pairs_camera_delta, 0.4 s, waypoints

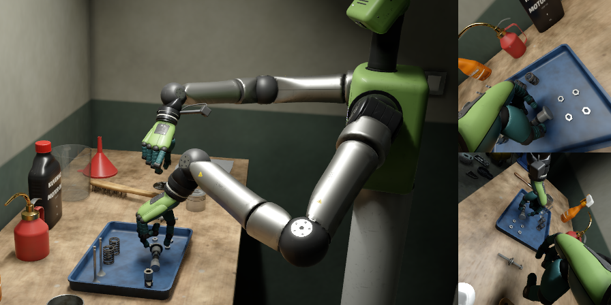R -184 55 1573, -10 95 31, -23 28 -93, 17, tips 17 25 106, 17 69 107, 6 44 74, -10 40 66, -22 39 59. L -174 213 1366, 4 95 32, 100 -5 3, 19, tips 15 -23 125, 15 -71 126, 7 -43 74, -9 -40 65, -21 -40 59. Camera 686, 5 -95 -31

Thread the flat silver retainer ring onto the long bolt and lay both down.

R: position x=+0 y=+0 z=+0 grip=+1 thumb thumb_x=+0 thumb_y=+0 thumb_z=+0 index index_x=+0 index_y=+0 index_z=+0 middle middle_x=+0 middle_y=+0 middle_z=+0 ring ring_x=+0 ring_y=+0 ring_z=-1 little little_x=+0 little_y=+0 little_z=+0 | L: position x=+25 y=-73 z=-24 rotation rx=+0.0 ry=+0.4 rz=+3.2 grip=+1 thumb thumb_x=+0 thumb_y=+0 thumb_z=+0 index index_x=+0 index_y=+1 index_z=+0 middle middle_x=+0 middle_y=+0 middle_z=+0 ring ring_x=+0 ring_y=+0 ring_z=+0 little little_x=+1 little_y=+0 little_z=-1
